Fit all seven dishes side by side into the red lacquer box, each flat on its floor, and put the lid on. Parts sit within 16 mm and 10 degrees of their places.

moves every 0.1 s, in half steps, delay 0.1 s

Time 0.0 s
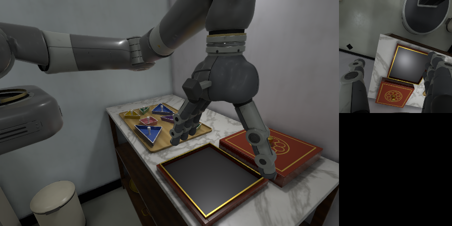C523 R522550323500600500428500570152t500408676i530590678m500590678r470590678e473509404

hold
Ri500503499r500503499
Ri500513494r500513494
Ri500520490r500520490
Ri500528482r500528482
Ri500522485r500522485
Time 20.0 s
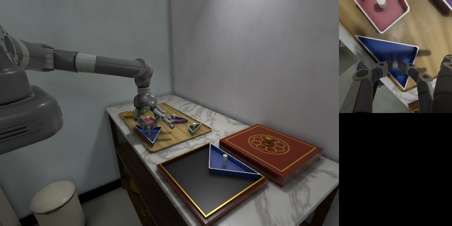C523 R468597443502600500600498492011t500481676i530619662m500515678r470620660e371508426

R503448497500504500500i500492506r500492506e496472501
R509438490500508500500i500494504r500492506
R515440483500512500500i500494504r500492505
R525456472500520500500r500492505
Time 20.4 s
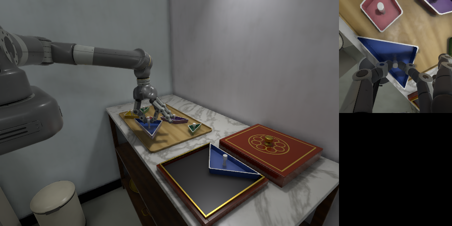C523 R470585442503600500599497487010t500481675i530610669m500515678r470611667e371502426

R531476463498528499500i500495503r500492505
R537490458500534500500r500492505e530508511
R540496455500536500500i500497502r500492504e534514512
R540498453500536500500i500496502e537514510
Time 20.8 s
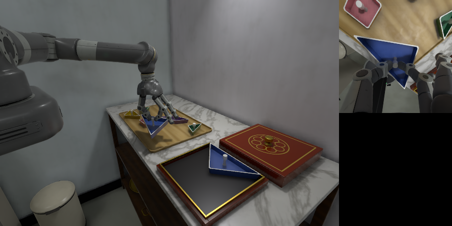C523 R477581433503600500594497465010t500481675i530605672m500515678r470602673e376499428

R540498453500536500500
R540500453500536500500i500498501r500496501
R538502453498534499500i500498501r500497501
R538498454500534500500
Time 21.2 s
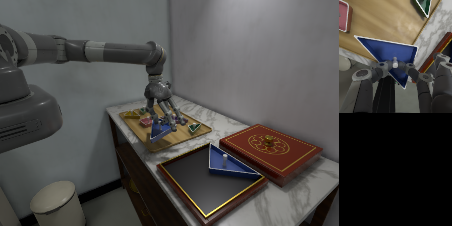C523 R486581423502600499580497440010t500481675i530602674m500515678r470595676e385502430

R540496455500536500500e546518507
R540498455500536500500e548520505
R540500455500536500500i500498501
R540498453501536498500
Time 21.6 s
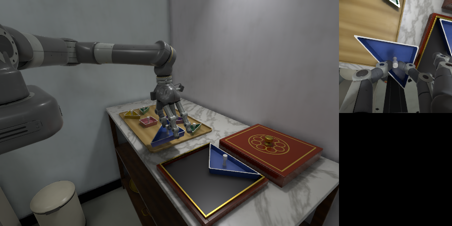C523 R494581413501600498561498420010t500481675i530600674m500515678r470594676e395505431

R540498453499536498500
R538498454498536499500
R538498454500534500500e552514498
R540498453500534500500
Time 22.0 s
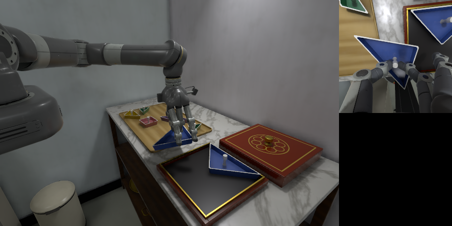C523 R503581402501600497536497407010t500481675i530599675m500515678r470594676e406507432

R540498453500536500500
R540498455501536498500
R537498456501534498500
R534502462500530500500e546520490
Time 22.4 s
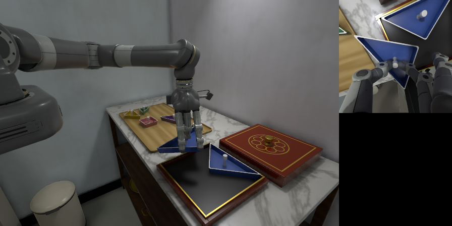C523 R512581392500600497509497400010t500481675i530599675m500515678r470594676e418509431

R528508466500526500500e538524490
R519520476501518498500
R510530486501510498500
R504526493
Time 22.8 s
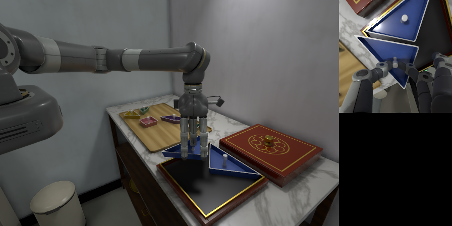C523 R517584385500600498491498400010t500481675i530599675m500515678r470594676e427514429

R502514499500502500500
hold
R500500500
hold
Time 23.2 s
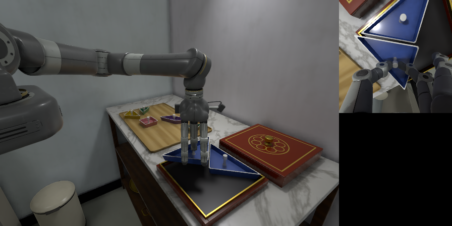C523 R518587385500600497490497401010t500481675i530599675m500515678r470594676e428517428

hold
R498506499
R498514499499502502500
R500522500
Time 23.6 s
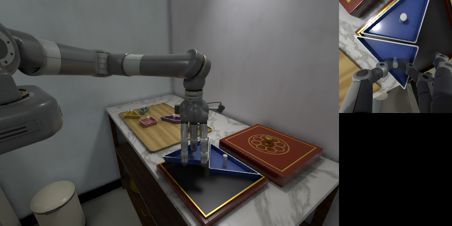C523 R518589385500600497490497401010t500481675i530599675m500515678r470594676e428517428

R502526501
R500524500
R498520499t500507497i500499500m500489496
R500512500t500502499m500496499
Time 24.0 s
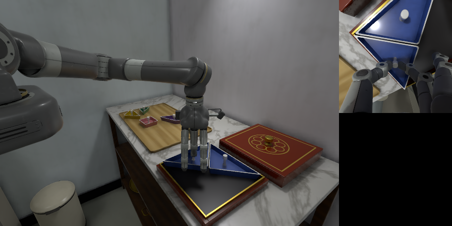C523 R518594385499600497489497401010t500481675i530599675m500515678r470594676e428521427

R500504500t500499500i500501500m500501500
Rt500498500i500501500m500502500
Rt500497500m500503500
Rt500496500m500504500
Rt500492500i500512492m500509500r500514493
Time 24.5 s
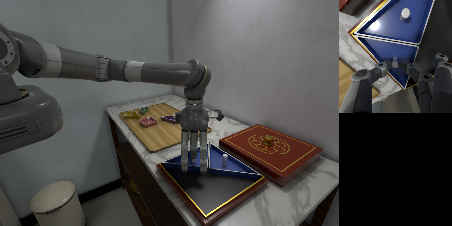C523 R518595385499600497489497401015t500479676i530599675m500518678r470594676e428522427

Rt500494500i500514491r500520489
Ri500515490
Rt500498500i500515489r500515489
Ri500512491r500512491
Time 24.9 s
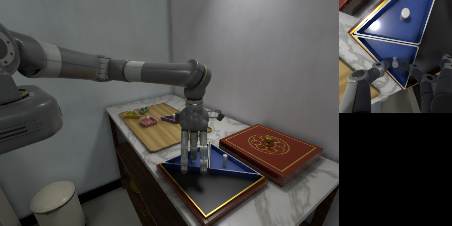C523 R518595385499600497489497401030t500473676i530613666m500526678r470613666e428522427

R500494500i500509493r500510493
R500486500i500505496e502496501
R499472502r500502498e499486504
R496462507498498499500e494476507
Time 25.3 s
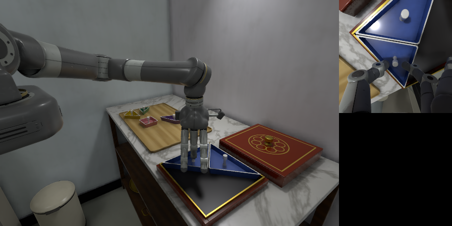C523 R518593385499600497489497401031t500472676i530624657m500526678r470623658e428521427

R490470522498494499500r500503497e481476509
R480486536500488500500r500503497e466490509
R469494558501482498500e445502510
R462498577501478498500e431502510
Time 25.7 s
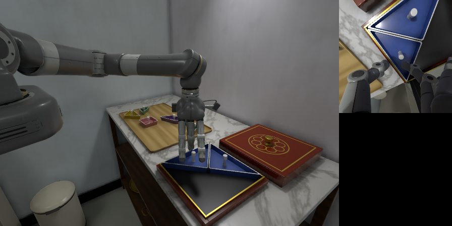C523 R514588391500600497496497400031t500472676i530625657m500526678r470621660e424517429

R454500589501474498500e423502508
R453500593501474498500r500503497e420504505
R453500595501474496500
R453500595501472496500
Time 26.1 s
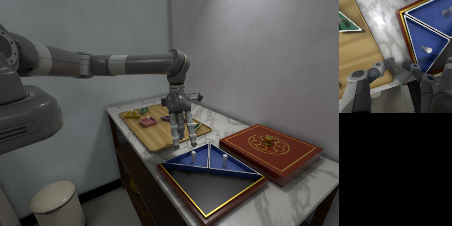C523 R505588411503600497515497401031t500472676i530625657m500526678r470620662e407518430

R451500594501472496500r500503497e435504494
R451500594501472496500r500503497e442506492
R451500594502472499500r500503497e448504492
R453500595502472499500r500503497e455502491
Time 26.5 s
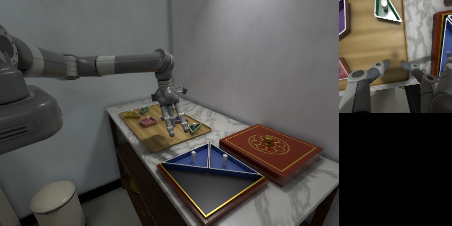C523 R494588433507600498536496407031t500472676i530625657m500526678r470618663e392519429

R453500595503472497500e461504491
R451500594503472497500e463500492
R451500594503474497500e469504491
R453500593505474497500r500506495e477502494
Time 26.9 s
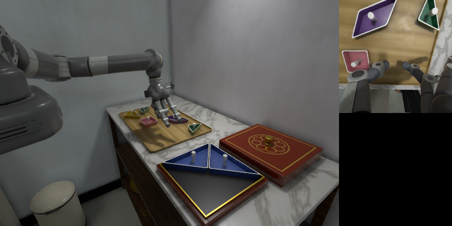C523 R483588454509600501555496417031t500472676i530625657m500526678r470616665e382520427

R453500593504472499500e481500495
R453498595504472499500e487500496
R451500594503472497500r500505496e490500497
R451502594505472497500r500505496e494500498
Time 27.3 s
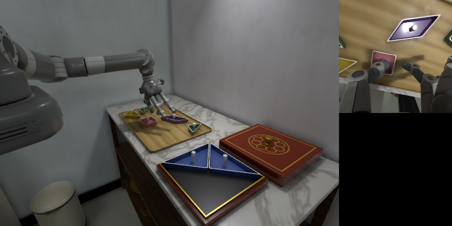C523 R473588476510599505572497430031t500472676i530625657m500526678r470618663e378520426

R453500593505472497500r500505496e500498500
R453502593504474499500r500504496e508498502
R453502593504474499500r500503497e515500504
R455502593505472497500
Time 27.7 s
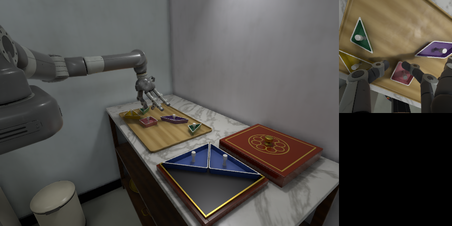C523 R462588497510599509585497447031t500472676i530625657m500526678r470623659e379520426

R456502590506474500500
R460502582506476500500
R468502568504480499500e529496506
R476502549504484499500e525500507
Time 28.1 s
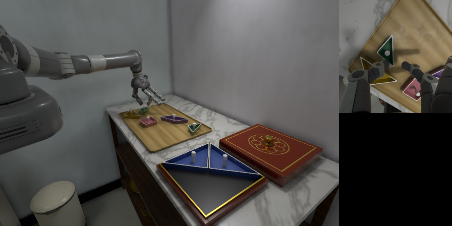C523 R452589517509599513594496465031t500472676i530625657m500526678r470624657e385518428

R488502528e512500501
R496498513504496501500
hold
hold
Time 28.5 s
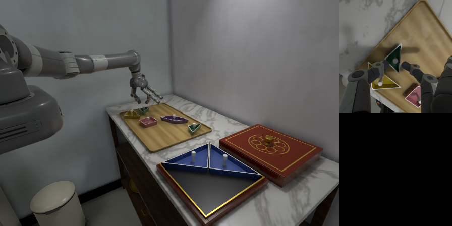C523 R449589522508599515596497471031t500472676i530625657m500526678r470624657e389517429

hold
R500510500
R502522501
R502528499
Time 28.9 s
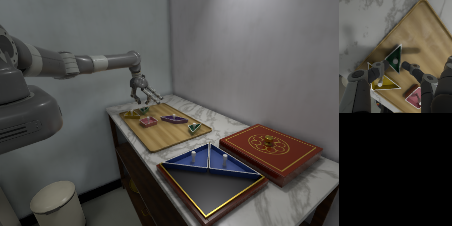C523 R449590522508598516596497471031t500472676i530625657m500526678r470624657e389518429

R501530498
R500524500
R500518500t500504500m500496500
R500510500t500505500m500495500
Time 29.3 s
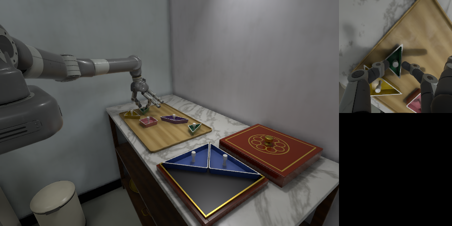C523 R450596522508598516596497471031t500472676i530625657m500526678r470624657e391520429

R500504500m500495500
Rt500505500m500495500
Rt500505500m500495500
Rm500495500
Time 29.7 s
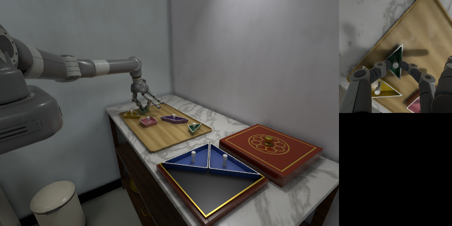C523 R450597522508598516596497471019t500477676i530625657m500520678r470624657e391521429

Rt500505500m500495500
Rt500505500m500495500
Rt500501500m500498499
Rt500503498i500499501m500493497r500498502
R501494498t500506497i500495505m500487495r500493506
R501486498t500509496i500491508m500485494
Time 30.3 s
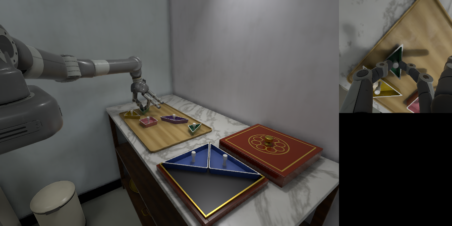C523 R450597522508598516596497471012t500481676i530625657m500517678r470624657e391521429

R501466498500502500500i500491507r500492506e494490500
R501448496t500509496i500492506r500492506e489484501
R507440483500506500500t500509497i500492506r500492506
R515440469500514500500i500492505m500486494r500492505
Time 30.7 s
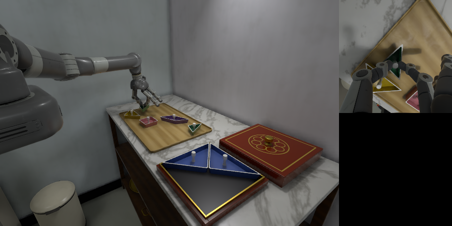C523 R450590522508598516595497470010t500482675i530615665m500515678r470615664e389518429

R522458450500522500500i500492505r500492505
R529476433500528500500i500494504r500492505e463502492
R535490420498532499500i500493504r500492505e464514488
R538498415498534499500r500492505e470514489
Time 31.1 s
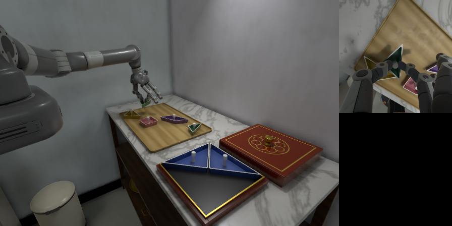C523 R454581511510598515589498455010t500482675i530606671m500515678r470606671e381516428

R539500411498536499500i500497501r500494503e472516488
R540500409498538501500i500497501
R540502409498538501500
R542502410498538499500i500496502r500498501e488514492
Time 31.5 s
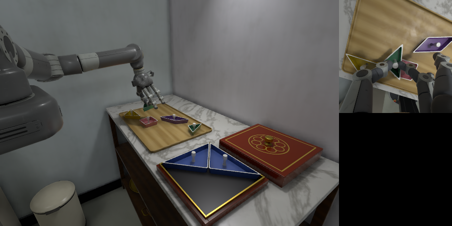C523 R463580492514598512574498433010t500482675i530600674m500515678r470598675e374519425

R539500411498536499500i500495502r500498501e493516494
R539500411498536499500e499510498
R542500410498538499500e499490502
R541500412498538501500e504474507
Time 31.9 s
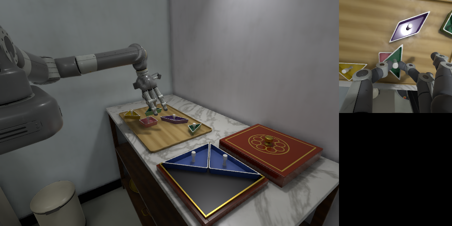C523 R471581472516598508552498415010t500482675i530595676m500515678r470596676e371521424

R541498412498536499500
R539500411498536499500
R539500411498536499500
R539500413498536499500e521508506
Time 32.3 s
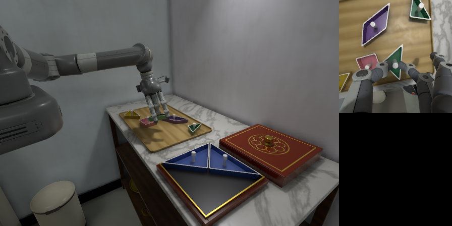C523 R480581452518598503526498403010t500482675i530594676m500515678r470596676e373518425

R541500414498536499500e529514506
R541498412498538499500e535512508
R539498413500538500500e537508508
R539500411500536500500e543504510
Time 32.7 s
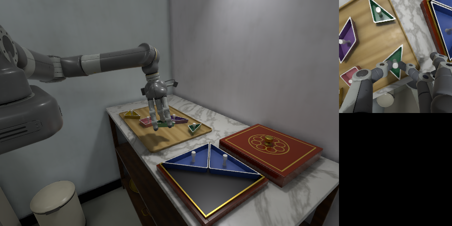C523 R489581432518598497497498400010t500482675i530594676m500515678r470596676e378520426

R539500411498536499500e545502510
R541500414498536499500e549504510
R541498414500536500500e558508508
R539498413500536500500e560508507
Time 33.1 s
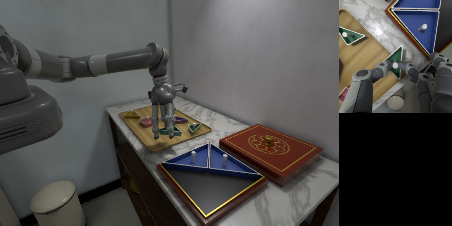C523 R498581412516598492469498405010t500482675i530594676m500515678r470596676e389521428

R539500411498536499500e563506505
R539500413498536499500e570508501
R541500414500536500500
R541500414500536500500
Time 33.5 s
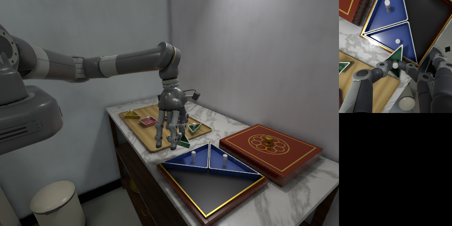C523 R506581393513598488444497417010t500482675i530594676m500515678r470596676e403522429

R539498413498536499500
R538498417498534499500e576510488
R533502426498530499500
R527508439501524498500
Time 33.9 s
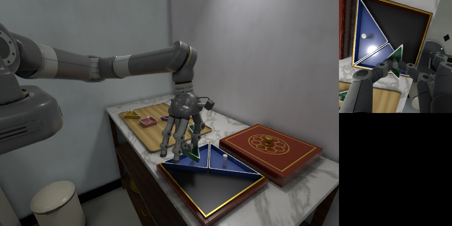C523 R515581373509598485423497436010t500482675i530594676m500515678r470596676e421523428

R518520459501516498500
R511530476498510499500
R505526491
R501518498
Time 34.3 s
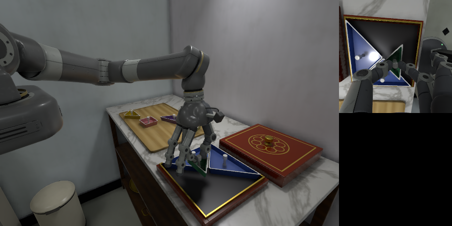C523 R519585363507598484415497447010t500482675i530594676m500515678r470596676e430526425

hold
hold
hold
R500508500
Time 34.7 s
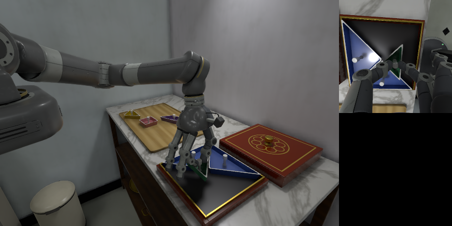C523 R519588363507598483415497448010t500482675i530594676m500515678r470596676e430528424

R501516498
R502522499e498522493
R502526501
R500526500502498501500
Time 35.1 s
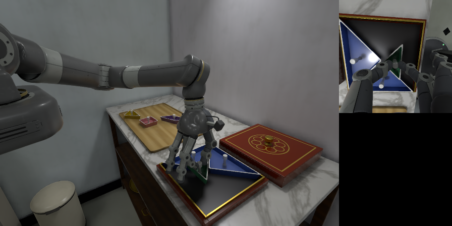C523 R520591363507598483415497448010t500482675i530594676m500515678r470596676e430531423

R498522499t500507498m500489496r500499500e498498501
R500514500t500502499m500496499e497494503
Rt500499500m500501500r500501500
Rt500498500m500502500r500501500
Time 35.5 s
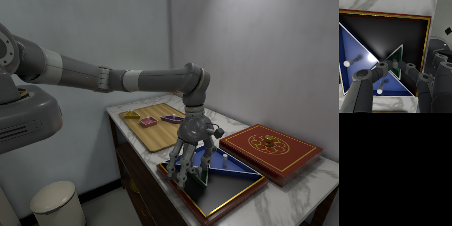C523 R520596363507598484415497447011t500481676i530594676m500516678r470595676e429532423

Rt500497500m500503500
Rt500496500m500504500
R500500500t500492500i500514492m500508500r500514492
Rt500494500i500520489r500521487
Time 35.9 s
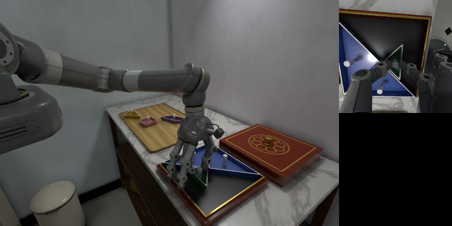C523 R520596363507598484415497447017t500478676i530594676m500519678r470596676e429532423

Ri500520488r500520487
Rt500498500i500517488r500515489
Ri500512491m500501500r500510492
R500494500r500507494
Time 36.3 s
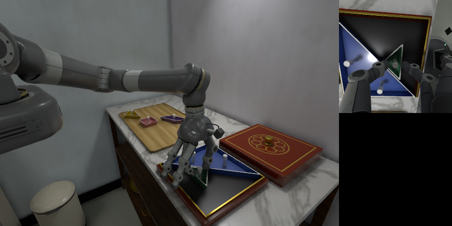C523 R520596363507599484415497447029t500473676i530615664m500525678r470617663e429532423

R500484500i500505496
R498472501r500502498
R496464505500498500500
R490470520500494500500r500501499
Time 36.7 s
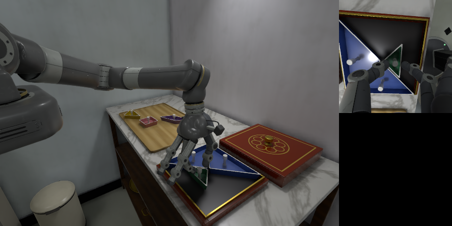C523 R519592363507599484415497447030t500472676i530624657m500526678r470624658e430530424

R482482536500490500500
R470492556501482502500e448492515
R461498572503476503500e436494513
R458500584503474503500
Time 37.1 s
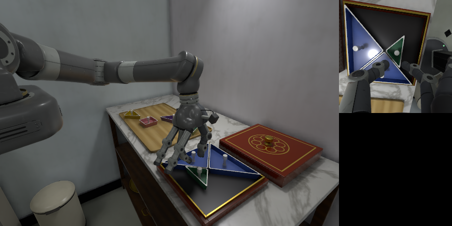C523 R515588371508599486420497439030t500472676i530625657m500526678r470624657e423526427

R454500591503472503500
R453500593503470503500
R453500593503470505500e431490503
R453500593503472505500
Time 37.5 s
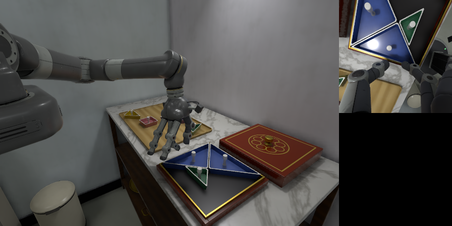C523 R506588391509599490436498424030t500472676i530625657m500526678r470625657e406523429

R453500593503472505500
R453500593503470505500
R453500593503470505500e450492494
R453500593503472505500
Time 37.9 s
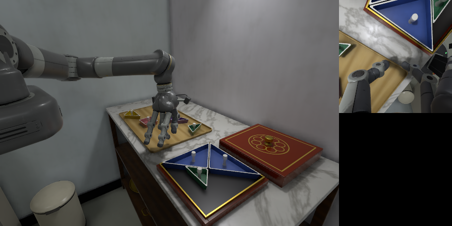C523 R495588412508599493455497411030t500472676i530625657m500526678r470625657e392520429

R453500593501472504500
R453500593501470504500
R453500593503470505500e471492494
R453500593503472505500
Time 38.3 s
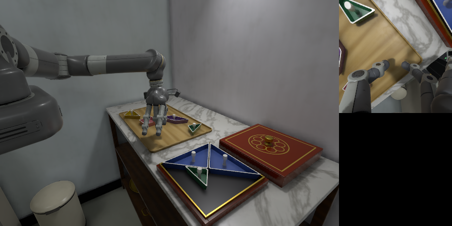C523 R484588433506600495476496403030t500472676i530625657m500526678r470625657e382517428

R453502593503472505500
R453502593501470504500
R454502591501470504500e492492500
R454502589501472504500e494500498
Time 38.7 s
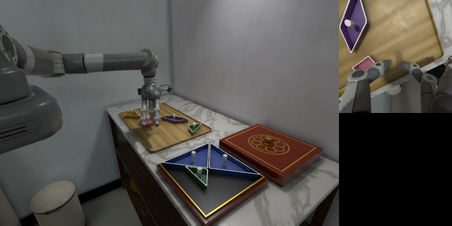C523 R474588454503600496499496400030t500472676i530625657m500526678r470625657e378515427

R458502584501476504500
R467502566501480502500
R476502547501484502500
R486502527501490502500
